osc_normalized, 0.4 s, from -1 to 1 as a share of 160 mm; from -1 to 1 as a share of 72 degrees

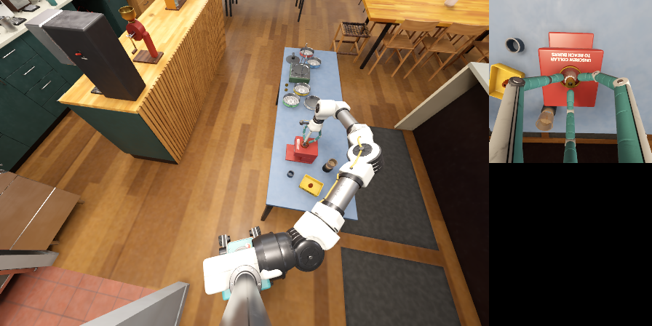R 598 -555 170, 0 0 -100, 63 -78 0, 31, tips 0 -22 199, 19 11 199, -19 11 199. Base. Camera 60 -25 1086, 46 -9 -89, -21 -98 -1

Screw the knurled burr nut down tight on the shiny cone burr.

[0.000, 0.000, 0.000, 0.000, 0.000, 0.006, 0.67, 0.000, 0.000, 0.000, -0.013, -0.007, 0.000, 0.014, -0.008, 0.000, 0.000, 0.000, 0.000]
